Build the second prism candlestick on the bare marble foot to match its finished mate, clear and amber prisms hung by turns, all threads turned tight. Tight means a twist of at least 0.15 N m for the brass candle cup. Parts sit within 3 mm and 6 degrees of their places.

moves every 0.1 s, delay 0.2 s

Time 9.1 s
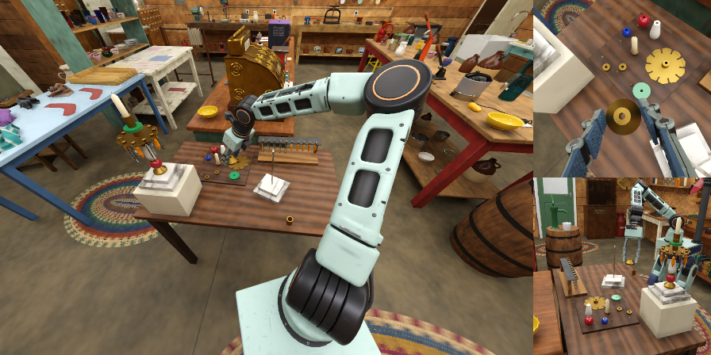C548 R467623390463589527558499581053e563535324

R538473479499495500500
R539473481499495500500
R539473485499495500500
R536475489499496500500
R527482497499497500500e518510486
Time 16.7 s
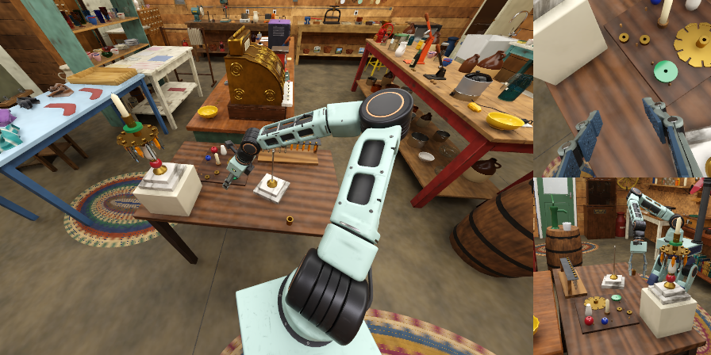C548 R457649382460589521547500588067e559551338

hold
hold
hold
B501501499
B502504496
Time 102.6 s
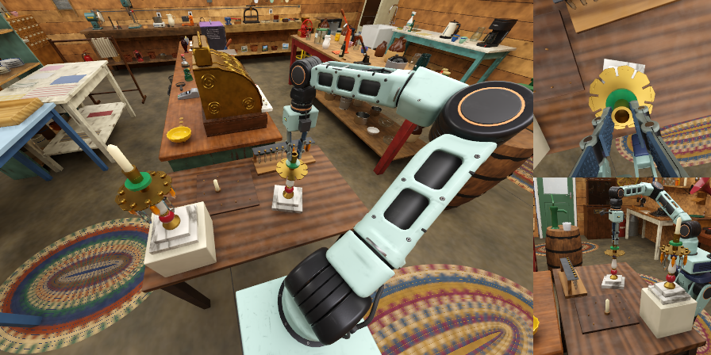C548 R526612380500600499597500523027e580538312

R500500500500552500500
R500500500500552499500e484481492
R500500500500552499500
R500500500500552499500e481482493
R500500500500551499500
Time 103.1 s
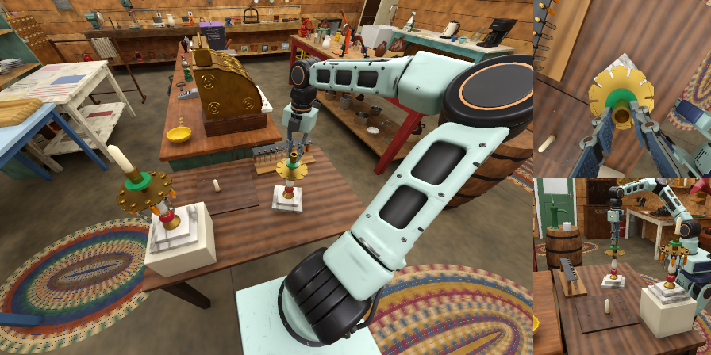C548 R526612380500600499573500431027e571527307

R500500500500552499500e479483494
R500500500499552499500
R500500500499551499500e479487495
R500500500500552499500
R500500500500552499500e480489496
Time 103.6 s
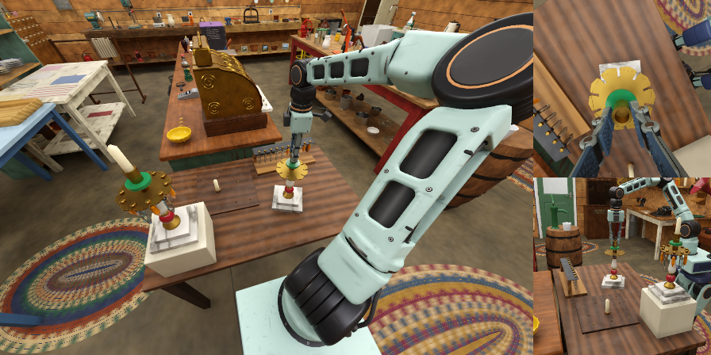C548 R526612380500600499473499404027e560518304

R500501500500548499500e477488496
R500500500500530500500
R500500500500510500500
hold
hold
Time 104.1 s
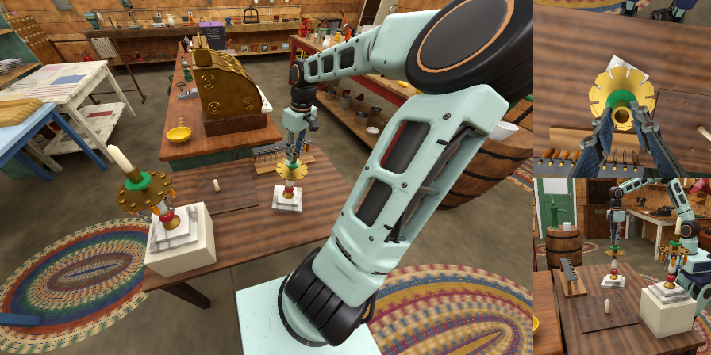C548 R526612381500600499419499441027e551514302

R500501500500500500511
hold
hold
hold
R500499499500486500500
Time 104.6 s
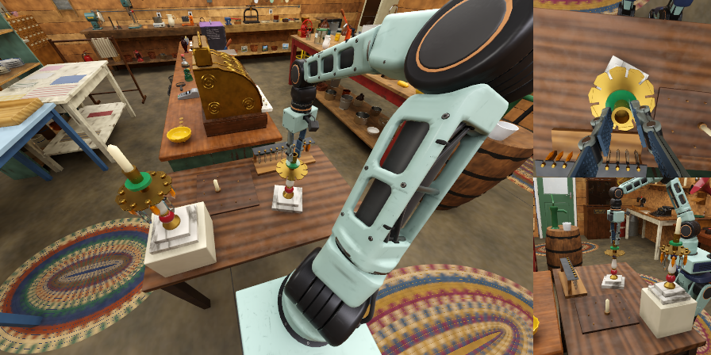C548 R526612381500600499419500442038e551514302

R500499499500463500500
R501500500500447500500e516508503
R501501500500442500500
R500500500500442501500e523513505
R499500500500441501500
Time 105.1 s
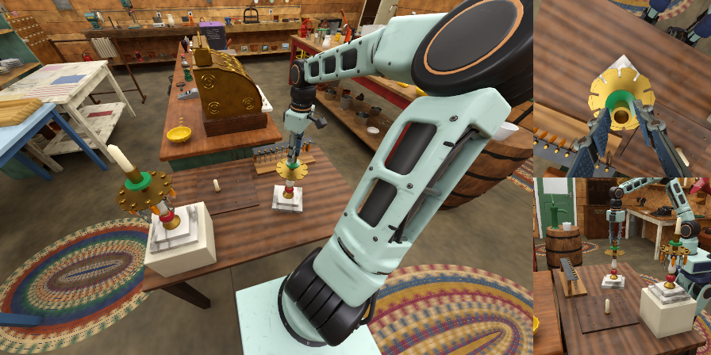C548 R526612380500600499466500406038e557516303

R501500501500442500500e524517507
R500500500500442500500
R500500500500442501500e523520509
R500500500500443500500
R501501500500442500500e520523510
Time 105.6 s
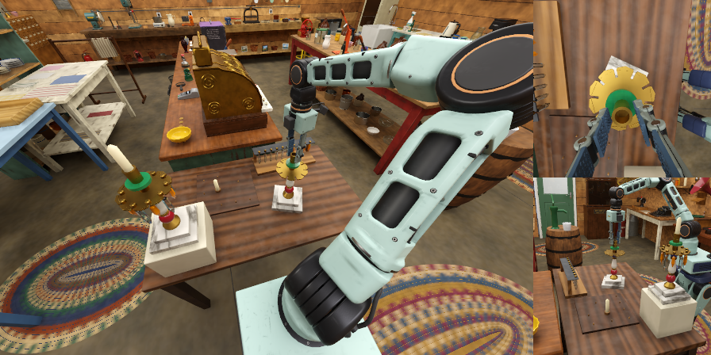C548 R526612380500600500570500429038e570526307

R500501500499442500500
R501500500499442500500e517524511
R499500500500441500500
R500501500500441501500e514524510
R500500500500442500500e513525511
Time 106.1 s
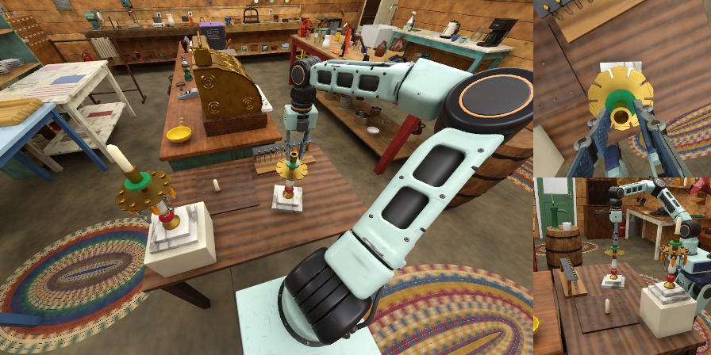C548 R526612380500600500591500542038e580538312

R500500500500442500500
R500500500500442500500e508522510
R500500500500442500500
R500501500500441500500e506522510
R500501500500441500500
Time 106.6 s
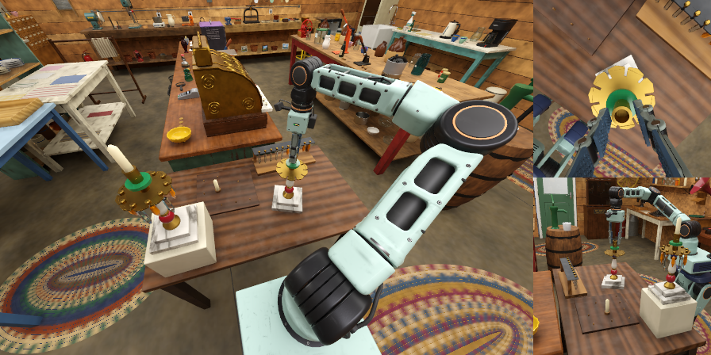C548 R526612380500600500512500599038e586551317

R500500500500442500500e501508504
R500500500500442500500
R500500499500442500500e499500501
R500500500500441500500e499498500
R500500500500441500500e499497499
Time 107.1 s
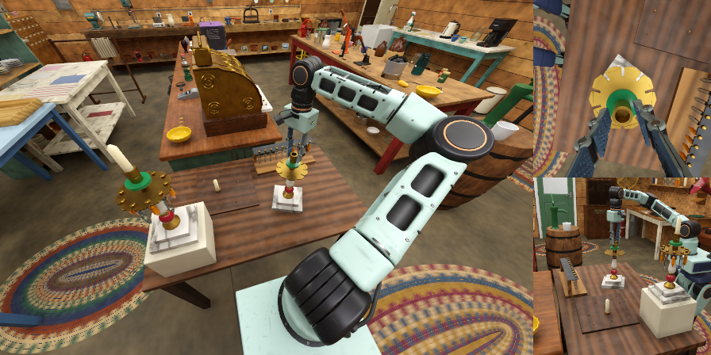C548 R526612380500600499416500554038e587556320

R500500500500442501500
R500500500500442501500
R500500500500455500482
R500500500500479500500
R500500500500494500500
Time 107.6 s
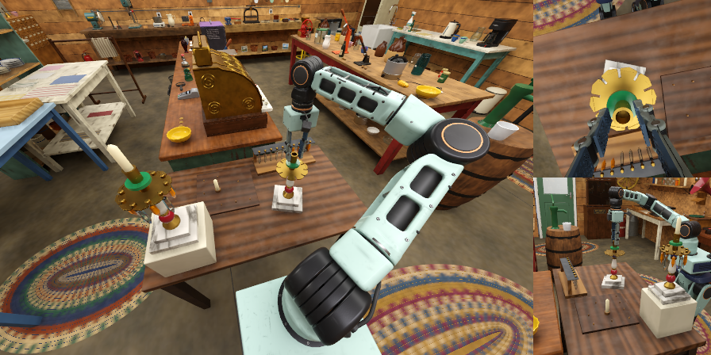C548 R526612380500600499413500451038e587559321

Re501504502
hold
hold
R500500500500514500500
R500500500500538500500
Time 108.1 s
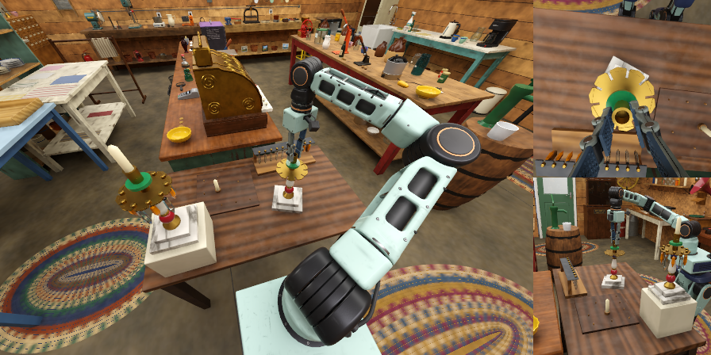C548 R526612380500600499419500441027e588561322

R501500500500553499500e497483492
R501500500500558499500
R501500500500559499500e495479491
R501500500500559499500
R501500500500558499500e492478491
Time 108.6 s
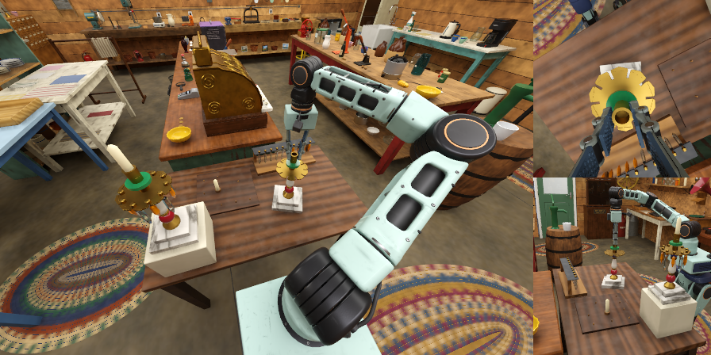C548 R526612380500600499402500519027e586551317

R501500500500559499500
R501500500499559499500e489477491
R501500500499558499500
R501500500499559499500e486477491
R501500500500559499500
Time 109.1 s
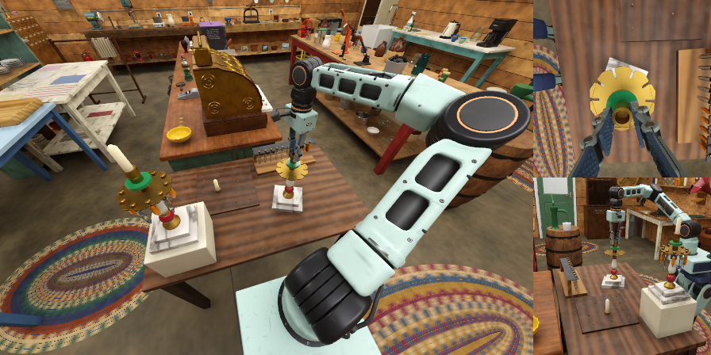C548 R526612380500600499486500599027e580539312

R501501500500558499500e483477491
R501501500499559499500
R501501499499558499500e480479492
R500501499500559499500
R500501499500558499500e478481492
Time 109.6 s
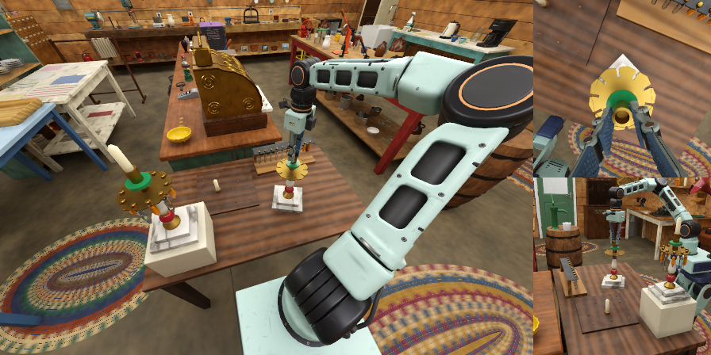C548 R526612381500600499577500564027e571527307

R500501499500559499500
R500501499500558500500e477483493
R500501499500558499500
R500501499500558499500e478488495
R500501499500558499500
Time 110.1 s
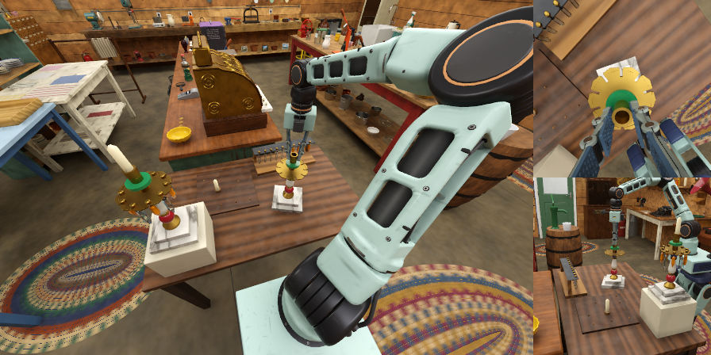C548 R526612381500600500591500459027e558517303

R499501499499558499500
R499501499499559499500e481492498
R499501499500558499500
R499501500500558499500
R499501500499559499500e486496500
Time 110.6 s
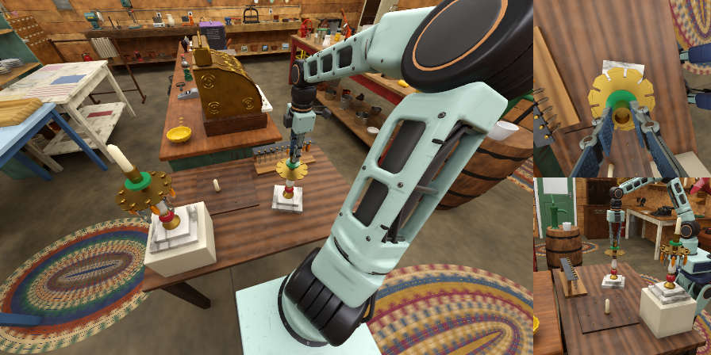C548 R526612380500600500492500400027e547512301

R499501500500559500500
R499501500500544500500
R499501500500521500500
R499501500500505500500
hold
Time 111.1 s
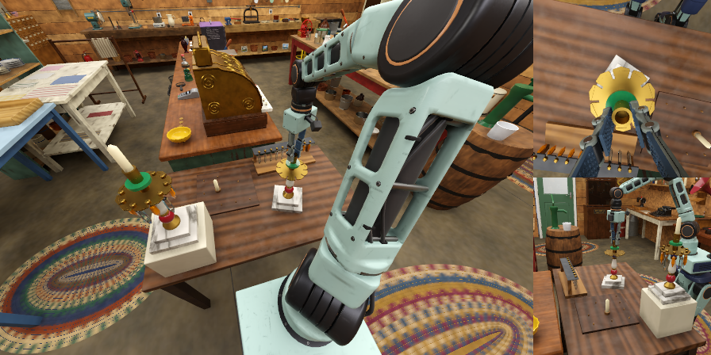C548 R526612380500600500420500440027e541510300

hold
R499501500500500500511
hold
hold
hold
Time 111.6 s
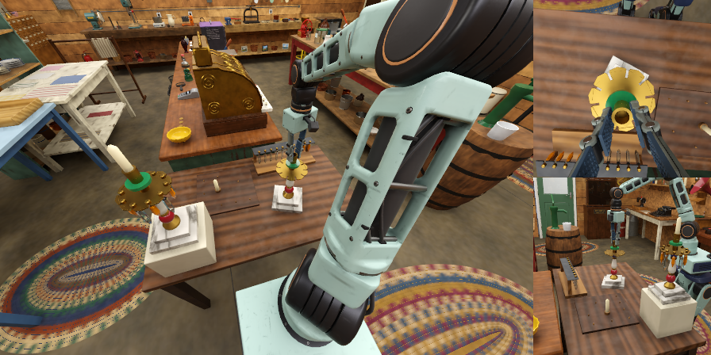C548 R526612380500600500419500442036e541510300

R501500500500486500500
R501500500500462500500e511503502
R500500500500447500500
R500500501500442501500e516506503
R500500500500442501500
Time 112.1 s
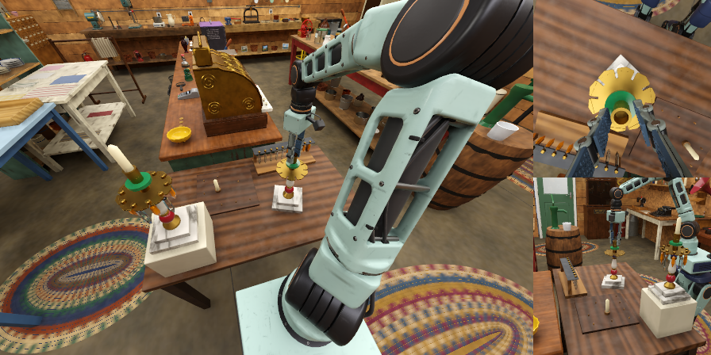C548 R526613380500600500456500410038e544511301

R501500500500442500500e518507503
R500500500500441500500
R500500500500442501500e520509504
R500500500500442501500
R500500500500442500500e522513506
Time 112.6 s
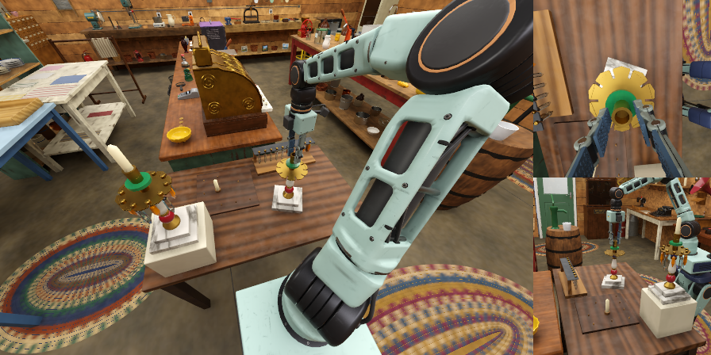C548 R526612380500600500562500421038e554515302

R500500500500442500500
R500500500500441500500e523516507
R500500500500442500500
R500500500499442500500e523519509
R500500500499441500500
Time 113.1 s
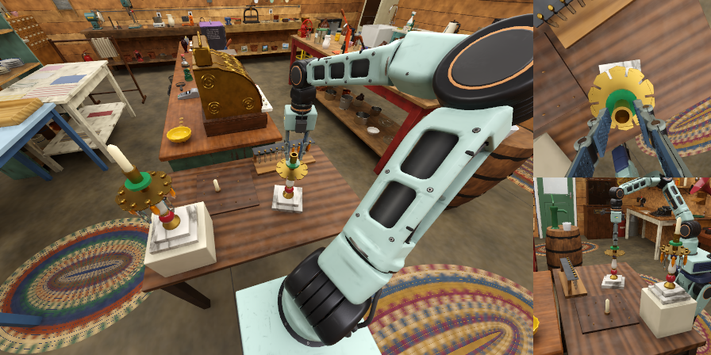C548 R526612380500600500598500521038e566523305

R500501500500442501500e521522509
R500501500500442501500
R501500500500441500500e518524510
R500500500500441500500
R500501500500442500500
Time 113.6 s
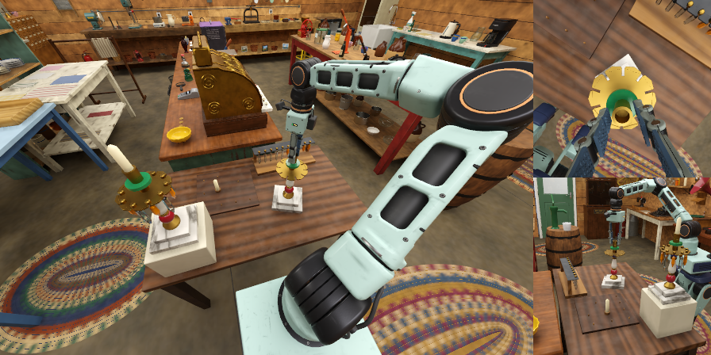C548 R526612380500600500523500597038e578535310

R500500500500442500500e513524511
R500500500500442500500
R500501501500442500500
R499501500500442500500e508523510
R500500500500441500500
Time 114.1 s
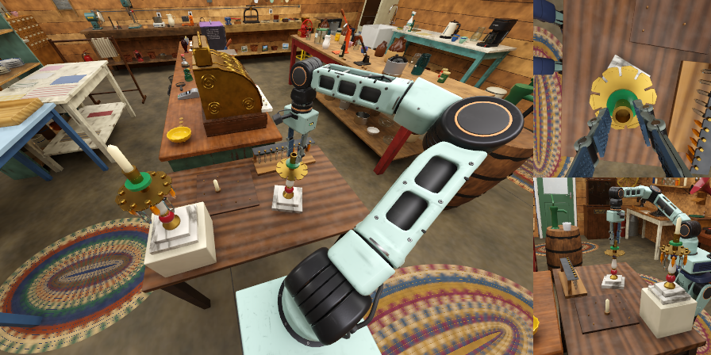C548 R526612380500600500423500563038e584547316

R501500500500441500500e506522509
R500500500500442500500
R499501500499442500500e503521510
R500500500499456500482
R500500500500479500500
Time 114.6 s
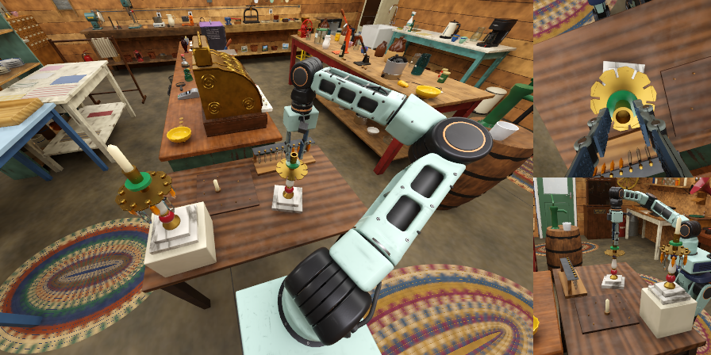C548 R526612380500600500409500457038e587559321

hold
hold
hold
hold
R501500500500513500491
R501500500500537500500e498489495
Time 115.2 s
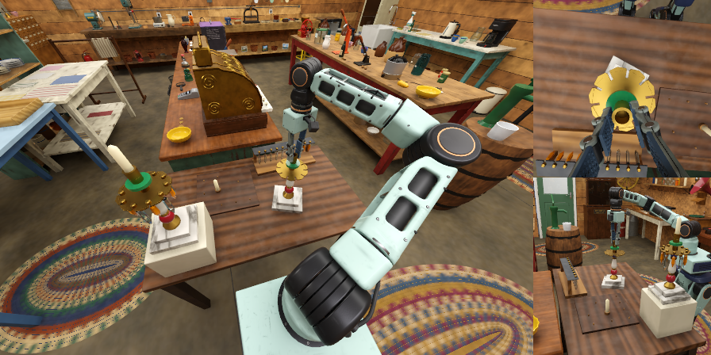C548 R526613380500600500419500441027e588561321

R500500500500554500500
R500500500500558500500e496481492
R501500500500559499500
R501500500500558499500e493479492
R501500500500558499500
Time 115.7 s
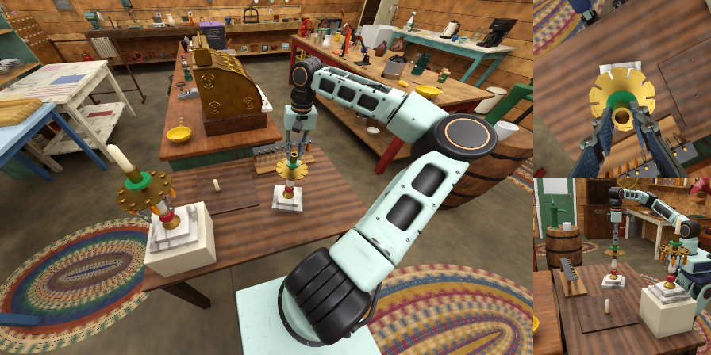C548 R526612380500600500402500520027e586551317

R501500500499558499500
R501500500499559499500e489477492
R501500500500559499500
R501500500500559499500e486477491
R501500500499559499500
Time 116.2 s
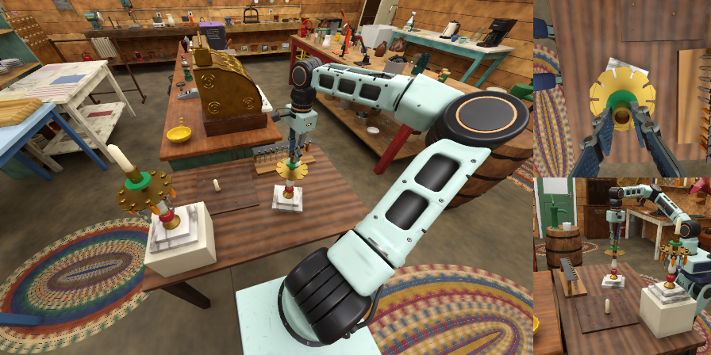C548 R526612380500600500474500597027e581539312

R501500500499559499500e483477492
R501500499499559499500
R501501499500558499500e480479491
R500501499500559499500
R500501499500559500500e478481492
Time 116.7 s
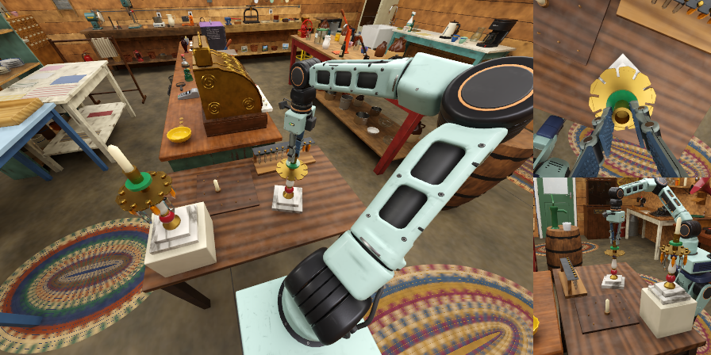C548 R526613380500600500576500565027e571527307

R500501499500558499500
R500501499499558499500e477483494
R500501499499558499500
R500501499500558499500e478487495
R500501499500559499500
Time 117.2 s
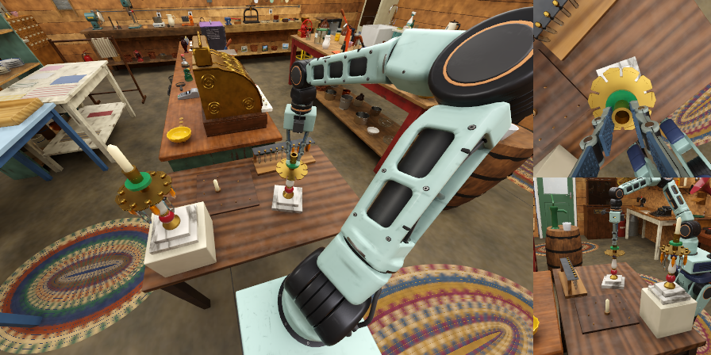C548 R526613380500600499586500449027e558517304

R499501499499558499500
R499501499499558499500e481492498
R499501499499559499500
R499501500499558499500e484495499
R499501500499558499500
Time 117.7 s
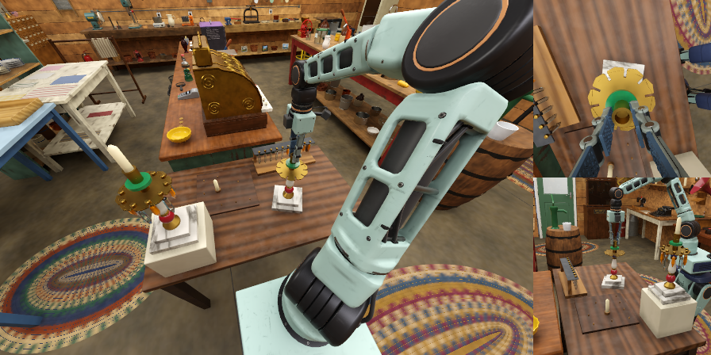C548 R526613380500600500492500400027e547512301

R499501500499559499500e487497499
R499501500500545499500
R499501500500522500500
hold
hold
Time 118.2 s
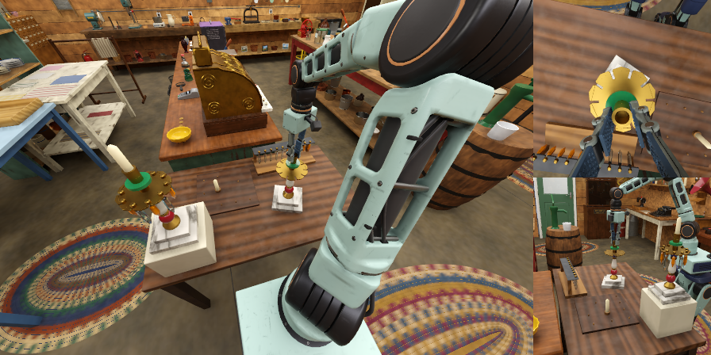C548 R526612380500600500420500440027e541510301

R499501500500499500511
hold
hold
hold
R501500500500496500500
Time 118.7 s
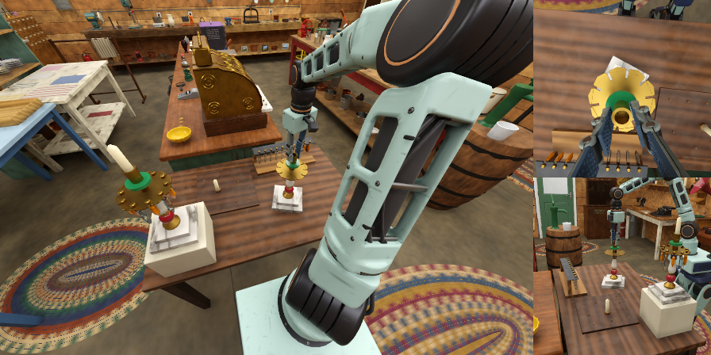C548 R526613380500600500419500442038e541510301

R501500500500475500500
R500500500500453500500e512503502
R500500500500443501500
R500500501500441501500
R500500501500442500500e517507503
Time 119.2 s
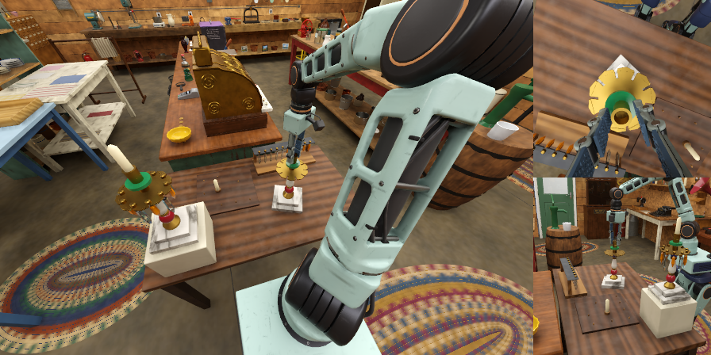C548 R526613380500600500466500406038e545511301

R500500500500442500500
R501500500500442501500e520509503
R500500500500442501500
R500500500500442500500e522512506
R500500500500441500500
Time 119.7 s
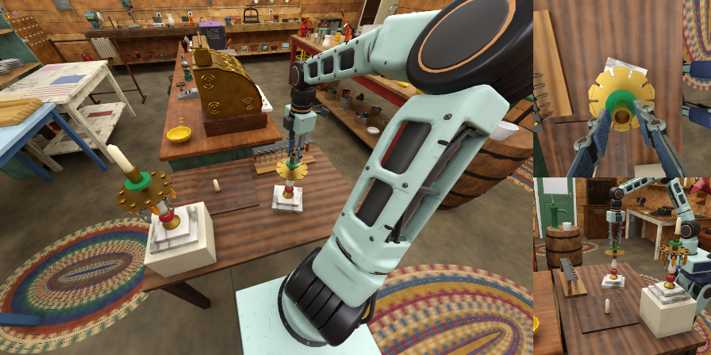C548 R526613380500600500561500421038e555515303

R500500500499442500500e523515507
R500500500499442500500
R500500500500441501500e524519508
R500500500500442501500
R501501500500442500500e521521509
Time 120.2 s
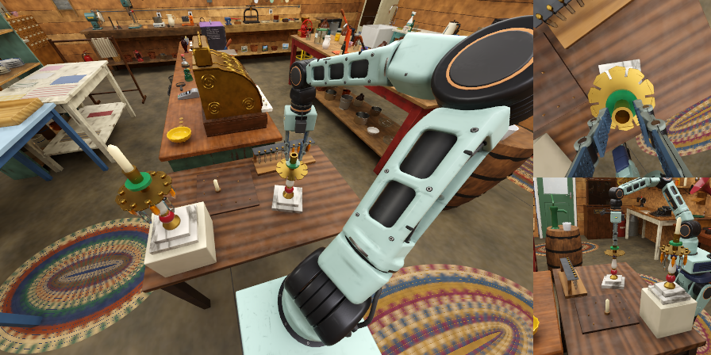C548 R526613380500600499598500522038e568524306

R500501500500441500500
R500501500500442500500e518524510
R500500500500442500500
R500500500500442500500e515524510
R500500499500441500500
